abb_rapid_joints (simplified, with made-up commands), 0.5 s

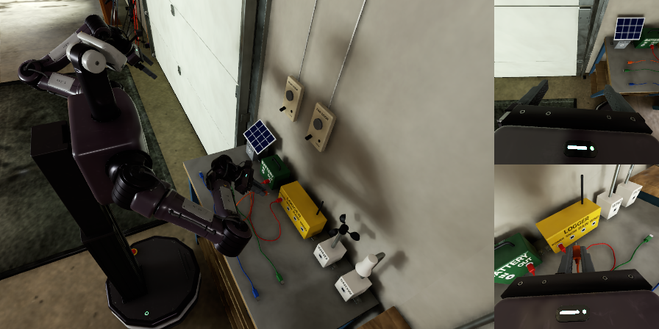R joints 62 41 -100 114 41 -103 -105, 526 -176 997, 68 -46 -57, -56 -83 1, 15. L joints 88 142 -54 128 -74 30 -95, 272 504 1232, 63 -3 -77, -10 -99 -4, 110. Torso joints 796. Base. Camera 99 -764 1909, 34 60 -73, 90 -43 7
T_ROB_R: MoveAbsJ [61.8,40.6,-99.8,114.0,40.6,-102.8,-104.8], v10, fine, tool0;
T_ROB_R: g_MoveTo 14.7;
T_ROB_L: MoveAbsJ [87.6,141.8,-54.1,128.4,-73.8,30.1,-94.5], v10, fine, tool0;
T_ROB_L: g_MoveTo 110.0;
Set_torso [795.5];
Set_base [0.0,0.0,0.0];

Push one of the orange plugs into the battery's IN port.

T_ROB_R: MoveAbsJ [60.2,25.5,-100.8,107.4,37.5,-97.0,-107.7], v300, fine, tool0;
T_ROB_R: g_MoveTo 0.0;
T_ROB_L: MoveAbsJ [87.6,141.8,-54.1,128.5,-73.8,30.1,-94.5], v10, fine, tool0;
Set_base [0.2,0.1,0.0];
